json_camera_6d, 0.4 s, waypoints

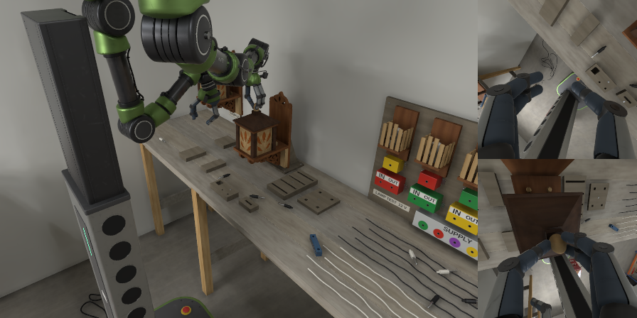R 73 -230 1537, 19 94 30, 60 13 -79, 14, tips 0 -17 144, 12 14 146, -12 15 147. L -155 -170 1506, -32 73 60, 90 44 -5, 44, tips 0 31 145, 12 -30 146, -12 -30 146. Base. Camera 1711, -3 -87 -50
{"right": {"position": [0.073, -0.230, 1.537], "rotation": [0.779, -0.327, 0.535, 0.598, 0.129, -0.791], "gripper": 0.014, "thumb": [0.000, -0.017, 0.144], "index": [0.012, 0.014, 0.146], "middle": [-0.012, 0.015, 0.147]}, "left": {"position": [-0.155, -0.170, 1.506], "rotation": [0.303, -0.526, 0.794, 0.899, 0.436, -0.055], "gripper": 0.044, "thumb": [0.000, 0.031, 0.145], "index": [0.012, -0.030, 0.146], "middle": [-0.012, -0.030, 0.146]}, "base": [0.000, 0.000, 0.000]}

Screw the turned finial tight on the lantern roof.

{"right": {"position": [0.075, -0.231, 1.538], "rotation": [0.995, 0.024, -0.093, -0.096, 0.258, -0.961], "gripper": 0.001, "thumb": [0.000, -0.003, 0.139], "index": [0.012, 0.004, 0.142], "middle": [-0.012, 0.002, 0.142]}, "left": {"position": [-0.155, -0.170, 1.506], "rotation": [0.303, -0.527, 0.794, 0.898, 0.436, -0.054], "gripper": 0.043, "thumb": [0.000, 0.030, 0.145], "index": [0.012, -0.030, 0.146], "middle": [-0.012, -0.030, 0.146]}, "base": [0.000, 0.001, 0.000]}
